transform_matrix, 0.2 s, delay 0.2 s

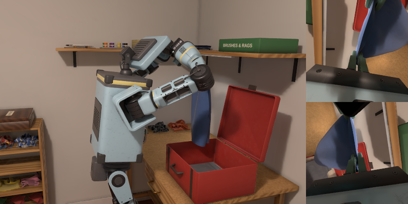R 441 -55 650, 79 25 -56, 59 -4 81, 8. L 460 67 647, 81 -15 -57, -57 3 -82, 7. Base. Camera -347 -1449 767, 33 92 -21, 94 -33 2
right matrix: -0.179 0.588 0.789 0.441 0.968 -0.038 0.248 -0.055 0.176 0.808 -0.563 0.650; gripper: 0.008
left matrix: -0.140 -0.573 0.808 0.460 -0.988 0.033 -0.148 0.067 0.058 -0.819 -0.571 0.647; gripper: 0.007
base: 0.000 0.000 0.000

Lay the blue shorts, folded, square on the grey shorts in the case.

right matrix: -0.179 0.585 0.791 0.441 0.968 -0.038 0.248 -0.056 0.175 0.810 -0.560 0.650; gripper: 0.006
left matrix: -0.139 -0.572 0.808 0.461 -0.989 0.033 -0.146 0.066 0.057 -0.820 -0.570 0.647
base: 0.001 -0.006 0.002
